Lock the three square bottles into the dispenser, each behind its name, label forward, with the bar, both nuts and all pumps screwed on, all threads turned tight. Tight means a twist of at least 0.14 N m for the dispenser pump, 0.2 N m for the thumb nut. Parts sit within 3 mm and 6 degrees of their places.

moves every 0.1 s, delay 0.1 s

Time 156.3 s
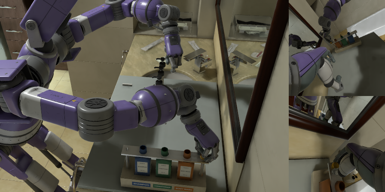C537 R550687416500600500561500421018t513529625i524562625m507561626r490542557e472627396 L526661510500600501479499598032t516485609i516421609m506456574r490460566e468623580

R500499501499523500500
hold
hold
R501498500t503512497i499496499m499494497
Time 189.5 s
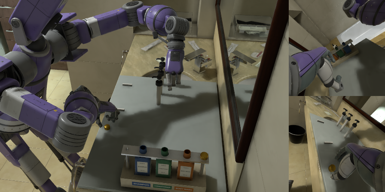C537 R458719489500600500579500561044t515517624i523577625m506577625r490540566e447650402 L524662480500600501508499600032t516485609i516421609m506456574r490460566e488623563

R500514500i500496500m500496500e493519498
R500506500t500503500i500496500m500496500e496510499
Rt500503500i500496500m500496500
Rt500503500i500496500m500496500
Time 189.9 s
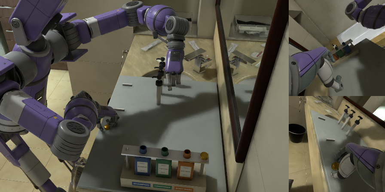C537 R458723489500600500579500561035t515521624i523571625m506571625r490540566e446655401 L524662480500600501508499600032t516485609i516421609m506456574r490460566e488623563

R500500500t500504500i500496500m500496500
Rt500504500i500496500m500496500
R500500500499500500500t500504500i500496500m500496500
Rt500504500i500496500m500496500
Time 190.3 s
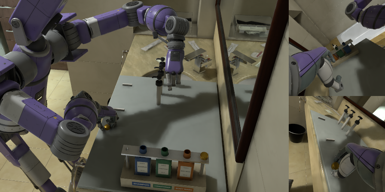C537 R458723489500600500579500561026t515526624i523566625m506566625r490540566e446655401 L524662480500600501508499600032t516485609i516421609m506456574r490460566e488623563

R500500500t500504500i500496500m500496500
Rt500504500i500496500m500496500
Rt500499500i500498500m500496500
Rt500502500i500499500m500499500
Rt500507498i500498499m500498499r500500499
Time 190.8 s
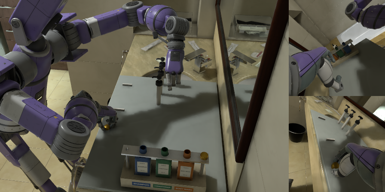C537 R458723489500600499579500561021t515527625i524563625m506562626r490540566e446655401 L524662480500600501508499600032t516485609i516421609m506456574r490460566e488623563

Rt501511498i499497499r500500497
Rm500497499
Ri499495499m500496498r500500497
Rm500495498r500500497
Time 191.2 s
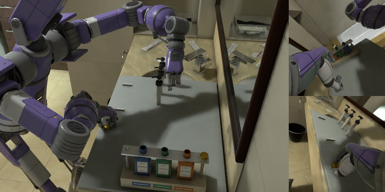C537 R458723489500600499579501561019t515530624i523564625m506563625r490541563e446655401 L524662480500600501508499600032t516485609i516421609m506456574r490460566e488623563

hold
Rr500501497
hold
R500498500m500496499r500501497
R500488500
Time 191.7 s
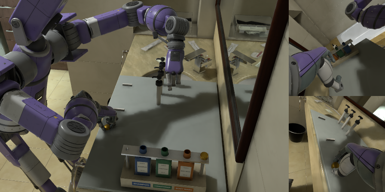C537 R458723489500600499579501561018t516529624i523563625m506562625r490541559e446655401 L524662480500600501508499600032t516485609i516421609m506456574r490460566e488623563

R500476500
R500462500r500501498e506473497
R500451500e507463497
R500446499t500511497i499494498m500495498r500501499e505460496
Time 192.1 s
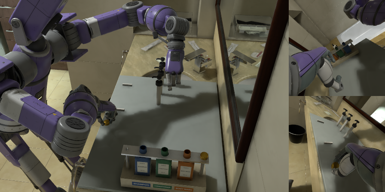C537 R458711489500600500579500561018t515529624i523563625m506562625r490542556e448645400 L524661480500600501508499600032t516485609i516421609m506456574r490460566e488623563

R501445496500500500500t501512496e501458493
R506449486500498500500i499493498m500494497e491459481
R511457474500496500500e479462469
R515470462500492500500t501512497
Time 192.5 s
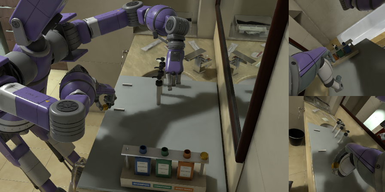C537 R459689485500600500578500563018t515530624i523563625m506562625r490543556e444628393 L524662480500600501508499600032t516485609i516421609m506456574r490460566e488623563

R519480453500488500500m500495498
R521490450500487500500
R522496449500487500500
R521499449500488500500
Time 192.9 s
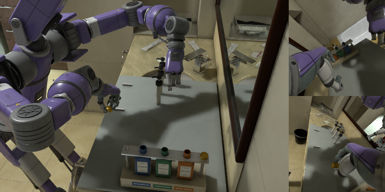C537 R467681466501600500567500575018t515529624i523563625m506562625r490543556e426622375 L524662480500600501508499600032t516485609i516421609m506456574r490460566e488623563

R522500448500488500500
R522500448500488500500
R521501449500488500500
R520501451500488500500
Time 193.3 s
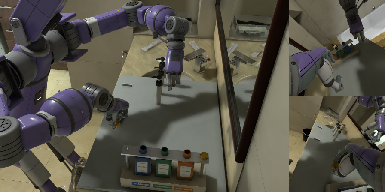C537 R477681443501600501553499585018t515530624i523563625m506562625r490543556e414626367 L524662480500600501508499600032t516485609i516421609m506456574r490460566e488623563

R519502453499488500500
R514503465499491500500e500506500
R510503477499494500500e500501500
R505502488
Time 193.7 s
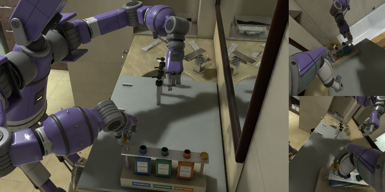C537 R484682426500600501540499592018t515530624i523563625m506562625r490543556e413629366 L524661480500600501508499600032t516485609i516421609m506456574r490460566e488623563

hold
R500500499
R500500500
hold
hold
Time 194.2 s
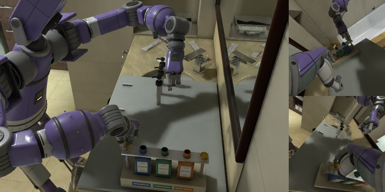C537 R485682424500600500539500592018t515530624i523563625m506562625r490543556e413630366 L524662480500600501508499600032t516485609i516421609m506456574r490460566e488623563

R500500501500499500500
hold
hold
R500502500
R500504500
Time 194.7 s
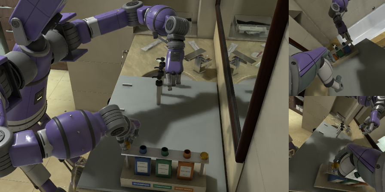C537 R485683424500600500538500593018t515530624i523563625m506562625r490543556e413630366 L524662480500600501508499600032t516485609i516421609m506456574r490460566e488623563

R500505500
R500504500
R500504500
R500505500
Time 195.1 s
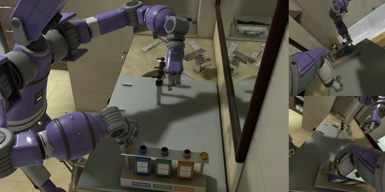C537 R485685424500600500538500593018t515530624i523563625m506562625r490543556e413631366 L524662480500600501508499600032t516485609i516421609m506456574r490460566e488623563

R500505500
R500499500
hold
hold
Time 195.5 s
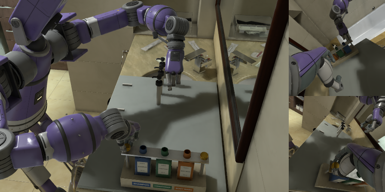C537 R485685424500600500538500593018t515530624i523563625m506562625r490543556e413631366 L524662480500600501508499600032t516485609i516421609m506456574r490460566e488623563

hold
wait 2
R500498500
R500496500
R500496500
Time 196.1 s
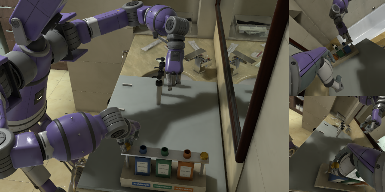C537 R485684424500600500538500593018t515530624i523563625m506562625r490543556e413631366 L524662480500600501508499600032t516485609i516421609m506456574r490460566e488623563

hold
hold
hold
R499499501
R499499501500500501500
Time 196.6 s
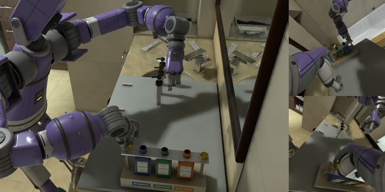C537 R484683424500600500538500593018t515530624i523563625m506562625r490543556e413631366 L524662480500600501508499600032t516485609i516421609m506456574r490460566e488623563

R500501501
R500503501
R500505500t502512497
R500505500
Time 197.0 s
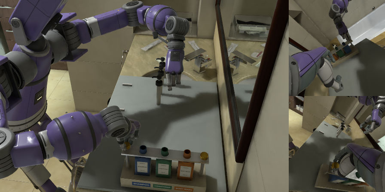C537 R484685424500600500538500593018t515530624i523563625m506562625r490543556e414631367 L524662480500600501508499600032t516485609i516421609m506456574r490460566e488623563

R500505500
R500505500
R500504500
hold
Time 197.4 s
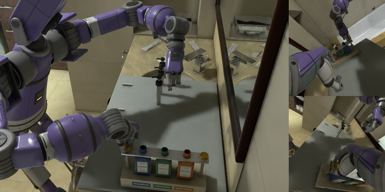C537 R484686424500600500538500593018t516529624i523563625m506562625r490543556e414632367 L524662480500600501508499600032t516485609i516421609m506456574r490460566e488623563

R500500500
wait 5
R500500501500506500500
R500500501500513500500
R500500500500522500500
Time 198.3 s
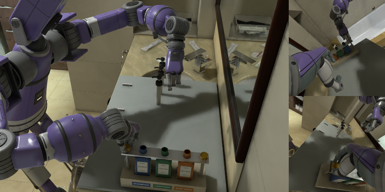C537 R484686424499600500543500590018t516529624i523563625m506561625r490543556e412631366 L524662480500600501508499600032t516485609i516421609m506456574r490460566e488623563

R500500500500529500500
R500500500500533500500
R500500500501534500500
R499501501501534500500e497490500
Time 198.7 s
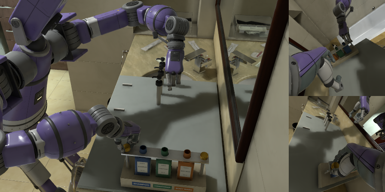C537 R484686424499600500577501564018t515529624i523563625m506561625r490543556e408627364 L524662480500600501508499600032t516485609i516421609m506456574r490460566e488623563

R499501501500534500500
R500500501500534500500
R500500501500535500500
R500500501500535500500
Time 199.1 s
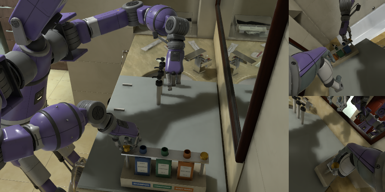C537 R484686424500600501598500520018t515529624i523562625m506562625r490543556e410626365 L524662480500600501508499600032t516485609i516421609m506456574r490460566e488623563

R500500500500534500500e522500511
R500500501500534500500
R500500501500534500500
R500500501500534501500t504513496m499495498e529500517
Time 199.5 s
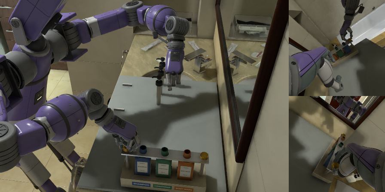C537 R484686424501600501595500470018t515529624i523563625m506562625r490543556e419627370 L524662480500600501508499600032t516485609i516421609m506456574r490460566e488623563

R501500501500534501500
R501500501499535501500
R500500501499535501500e530502524
R500500501500534501500e525494522
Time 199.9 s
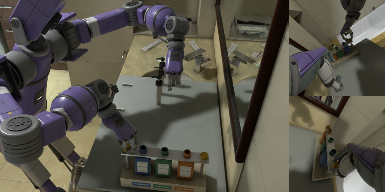C537 R484686424501600501569500428018t515529624i523563625m505562625r490543556e431627378 L524661480500600501508499600032t516485609i516421609m506456574r490460566e488623563

R500500501500531501500e523486524
R501500501499521501500
hold
hold
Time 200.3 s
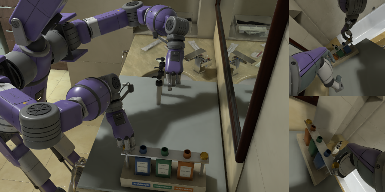C537 R484686424501600500539500408018t515529624i523563625m505562625r490543556e437624384 L524662480500600501508499600032t516485609i516421609m506456574r490460566e488623563

hold
R500497500t503510498i500495499m500497499e500491502
R500495500500499501500t501503500i500498500m500499500e499484502
R501495500500492501500t500499500i500501500m500501500e496485499
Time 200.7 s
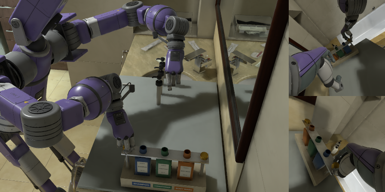C537 R484686424501600500539500408018t515529624i524563625m505562625r490543556e437621385 L524661480500600501508499600032t516485609i516421609m506456574r490460566e488623563

R501496501500482501500e490490492
R500497500500467500500t500499499i500502499m500501499
R499499500500454500500t500498500i500503500m500502500
R499501500500449500500t500494500i500506500m500507500r500499502
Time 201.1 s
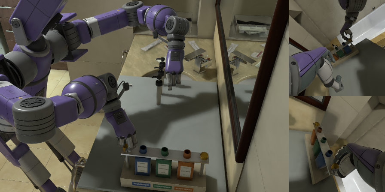C537 R485685425500600500569500428022t515527624i524564625m505564625r490543556e428618377 L524661480500600501508499600032t516485609i516421609m506456574r490460566e488623563

R499501499500448500500t500495500i500506500r500499505
R499501499500448500500m501505500r500497506e459503475
R499501500501448500500i500502500r500498506
R499500500501453500500r500499505
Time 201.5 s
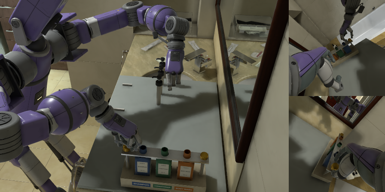C537 R484685425500600499600500496033t515522624i524571625m506571625r490541561e412620367 L524661480500600501508499600032t516485609i516421609m506456574r490460566e488623563

R500500499501459500500r500500504
R501500499501462500500
R501500499501464500500
R501500500501465500500e505515500
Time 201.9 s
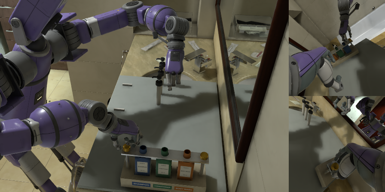C537 R484685424500600500584500554034t515522624i524571625m506571625r490540566e408621365 L524662480500600501508499600032t516485609i516421609m506456574r490460566e488623563

R501500500500462500500e509532500
R500501500500455500500
R500501499500450500500
R501500500500447499500
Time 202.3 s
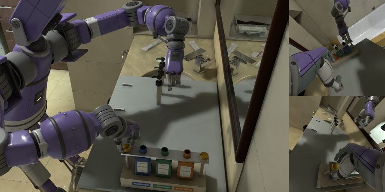C537 R484685424500600500539500592034t515522624i524571625m506571625r490540566e415632367 L524662480500600501508499600032t516485609i516421609m506456574r490460566e488623563

R500500501500454500500
R500500501500474500500
hold
hold
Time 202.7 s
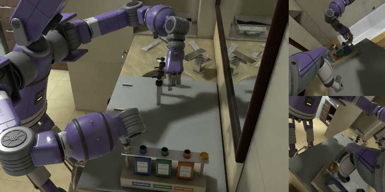C537 R485685425501600501488499599034t515522624i524571625m506571625r490540566e424635372 L524662480500600501508499600032t516485609i516421609m506456574r490460566e488623563

hold
R500502500499500501500t500504500i500496500m500495500
R500503499
R500503499i500496500m500495500
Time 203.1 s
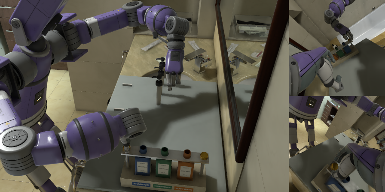C537 R484685424500600500488500599030t515524624i524569625m506569625r490540566e424635372 L524662480500600501508499600032t516485609i516421609m506456574r490460566e488623563

Rt500503500i500496500m500495500
Rt500503500i500496500m500495500
Ri500496500m500495500
R500500500500506500500t500503500i500495500m500500499
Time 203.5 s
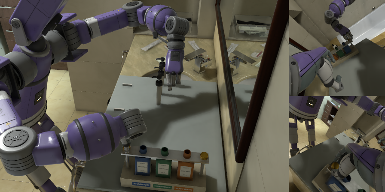C537 R484686424500600500488500599022t515527624i524565625m506564626r490540566e424635372 L524662480500600501508499600032t516485609i516421609m506456574r490460566e488623563

R500500500500513500500t500501500i500499500m500498499
R500500499499524500500t500507498i499498499m500496498r500500499e482494489
R500500499500533500500t501509498i499497498m500494498r500500497
R500500499500536500500i499496499
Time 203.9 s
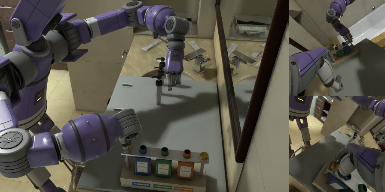C537 R484686424499600499513501599020t515529624i524564625m507564625r490540565e417634368 L524661480500600501508499600032t516485609i516421609m506456574r490460566e488623563

R500500500500538500500t502509498i499495499m499493498r500500497e477487489
R500499500500538499500t502510497i499494498r500500497
R499499500500538499500t502511497m499493497
R499500500500537500500r500501497
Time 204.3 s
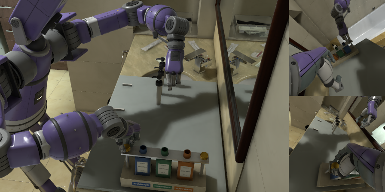C537 R484686424499600499563501577019t515529624i524563625m506562625r490540561e409628365 L524662480500600501508499600032t516485609i516421609m506456574r490460566e488623563

R499500500500537500500r500501497
R500499500500538500500m500494498
R500499500500538499500r500501497
R500499500499538499500e513498505
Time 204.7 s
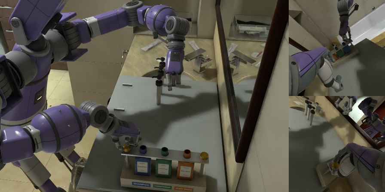C537 R484686424499600500595501533018t515529624i524563625m506562625r490541558e409626365 L524662480500600501508499600032t516485609i516421609m506456574r490460566e488623563

R500499500499537499500
R500499500499538500500r500501499
R501499500500538500500e529497516
R501499500500538500500
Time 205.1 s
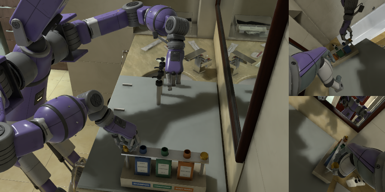C537 R484686424499600500598501479018t515529624i524563625m506562625r490542556e418626369 L524661480500600501508499600032t516485609i516421609m506456574r490460566e488623563

R501499500499538500500
R501499500499538500500
R501499500499538500500e531502524
R501499501499539500500e530495526
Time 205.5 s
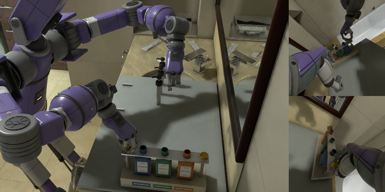C537 R484686424500600501572501431018t515529624i524563625m506562625r490543556e430627378 L524662480500600501508499600032t516485609i516421609m506456574r490460566e488623563

R501499501499535500500e526485527
R501499500499523501500
hold
R500499500
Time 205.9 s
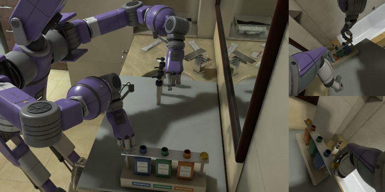C537 R484686424500600500539500408018t514529624i524563625m506562625r490543556e437623384 L524662480500600501508499600032t516485609i516421609m506456574r490460566e488623563

hold
Rt502509498i499496499m500496499
R501497500t500503500i500499500m500499500e501492503
R500496500500499500500t500499500i500501500m500501500e500488503
